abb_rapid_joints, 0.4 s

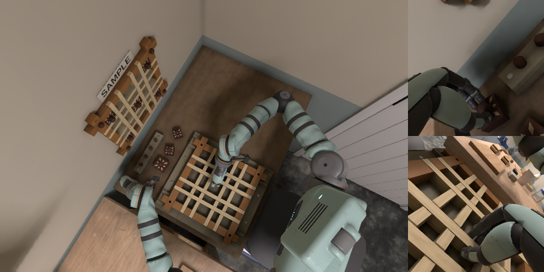R joints 69 56 -53 120 113 -70 1, 408 -47 37, -5 7 -100, -1 100 7, 11, tips 12 28 105, 18 51 106, 3 52 105. L joints 84 40 -59 69 70 -76 70, 717 132 35, 5 0 -100, -100 3 -5, 14, tips 13 -26 104, 18 -53 105, 4 -53 105. Torso joints 170. Base. Camera 410 89 1091, 13 -25 -96, -88 -48 0
T_ROB_R: MoveAbsJ [69.3,56.1,-53.3,120.3,112.7,-69.9,1.2], vmax, fine, tool0;
T_ROB_R: g_MoveTo 10.9;
T_ROB_R: Set_thumb [12.5,27.6,105.2];
T_ROB_R: Set_index [18.0,50.8,106.3];
T_ROB_R: Set_middle [2.9,51.5,105.2];
T_ROB_L: MoveAbsJ [84.4,39.7,-59.3,68.7,70.5,-76.2,69.8], vmax, fine, tool0;
T_ROB_L: g_MoveTo 14.4;
T_ROB_L: Set_thumb [12.8,-26.0,104.5];
T_ROB_L: Set_index [18.0,-53.2,105.1];
T_ROB_L: Set_middle [3.6,-52.8,104.9];
Set_torso [169.6];
Set_base [0.0,0.0,0.0];

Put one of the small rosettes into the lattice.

T_ROB_R: MoveAbsJ [69.6,56.3,-53.2,120.4,113.1,-70.1,1.3], vmax, fine, tool0;
T_ROB_R: g_MoveTo 15.8;
T_ROB_R: Set_thumb [12.4,24.8,105.4];
T_ROB_R: Set_index [18.0,52.9,106.3];
T_ROB_R: Set_middle [2.9,54.7,105.2];
T_ROB_L: g_MoveTo 11.1;
T_ROB_L: Set_thumb [12.8,-25.5,104.6];
T_ROB_L: Set_index [18.0,-53.7,105.4];
T_ROB_L: Set_middle [3.6,-45.4,105.0];
